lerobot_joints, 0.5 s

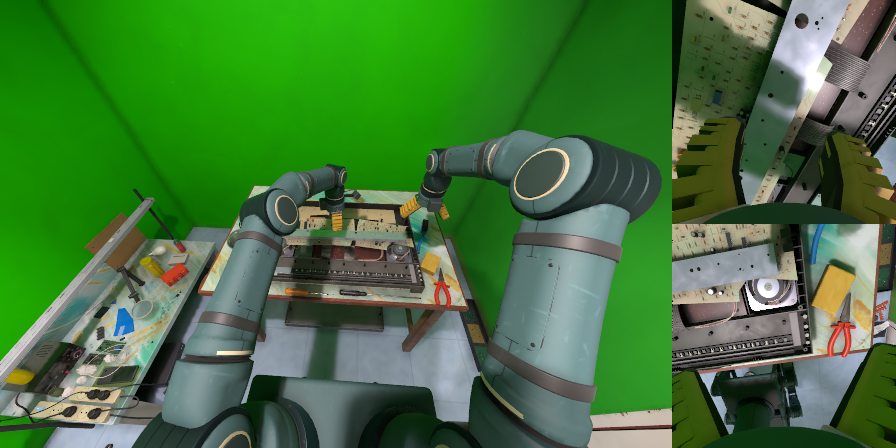R joints -3 40 -8 83 -18 58 6, 625 -241 271, 0 0 -100, 0 -100 0, 87. L joints -6 74 11 46 -29 73 -54, 696 45 155, -12 -2 -99, -96 -23 12, 54. Torso joints 97. Camera 90 5 777, 69 4 -72, 6 -100 0
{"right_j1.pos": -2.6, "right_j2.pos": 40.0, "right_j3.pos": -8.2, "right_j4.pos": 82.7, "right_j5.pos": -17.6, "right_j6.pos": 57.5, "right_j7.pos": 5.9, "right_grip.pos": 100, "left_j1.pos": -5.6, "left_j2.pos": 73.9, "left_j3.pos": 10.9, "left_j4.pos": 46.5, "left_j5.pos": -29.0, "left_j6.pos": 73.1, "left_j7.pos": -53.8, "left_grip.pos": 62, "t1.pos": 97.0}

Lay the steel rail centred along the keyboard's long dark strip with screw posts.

{"right_j1.pos": -2.6, "right_j2.pos": 40.0, "right_j3.pos": -8.2, "right_j4.pos": 82.6, "right_j5.pos": -17.6, "right_j6.pos": 57.6, "right_j7.pos": 5.8, "right_grip.pos": 100, "left_j1.pos": -6.3, "left_j2.pos": 80.5, "left_j3.pos": 12.5, "left_j4.pos": 37.9, "left_j5.pos": -30.9, "left_j6.pos": 76.0, "left_j7.pos": -67.1, "left_grip.pos": 61, "t1.pos": 97.0}
